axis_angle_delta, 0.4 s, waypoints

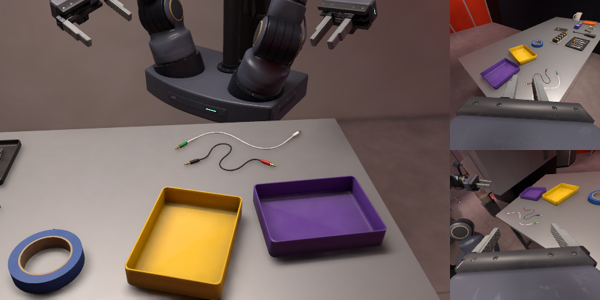R 437 -42 223, 2 92 -38, 97 -12 -22, 110. L 271 403 234, 91 -12 -41, -19 -97 -12, 30. Camera 1125 699 571, -70 -43 -57, -53 85 1

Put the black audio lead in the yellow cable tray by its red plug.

right position: 0.0 0.0 0.0
left position: 8.0 -1.7 -4.6; rotation: -0.23 0.09 0.97 26.7
